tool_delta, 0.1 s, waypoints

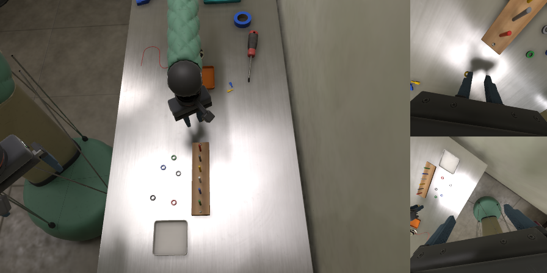R -374 583 192, 0 100 0, -70 0 -71, 110. L -97 872 487, 0 100 0, -91 0 -42, 27. Camera 905, -6 89 44, 100 7 0

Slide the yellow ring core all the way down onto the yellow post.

R501500500500500500500 L492475508501500500500
